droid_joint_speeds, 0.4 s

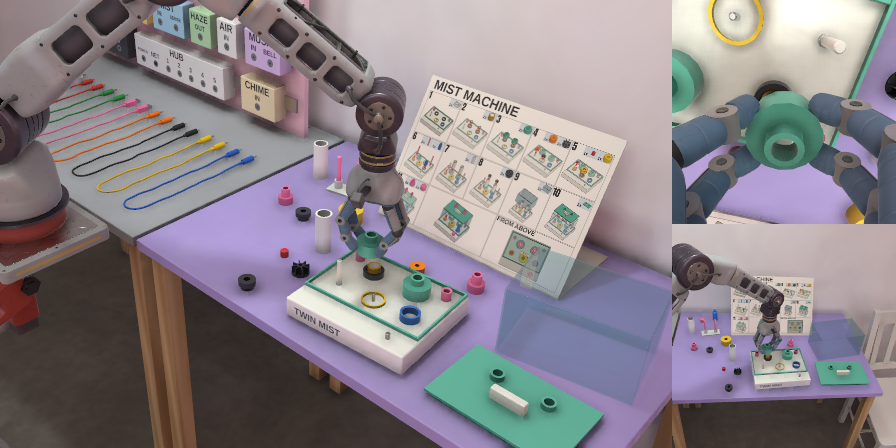R joints 56 44 85 0 52 -165, 659 -526 868, -1 1 -100, -33 94 2, 29, tips 19 -22 146, 18 23 146, -18 23 146, -18 -23 146. Torso joints 363. Base. Camera -265 -1258 1634, 64 56 -53, 67 -74 3

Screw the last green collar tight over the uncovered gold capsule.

[0.01, 0.08, -0.03, 0.00, -0.06, -0.02, 0.88, 0.002, -0.020, 0.010, 0.000, 0.025, 0.015, 0.000, 0.025, 0.013, 0.000, -0.025, 0.013, 0.000, 0.000, 0.000, 0.000]
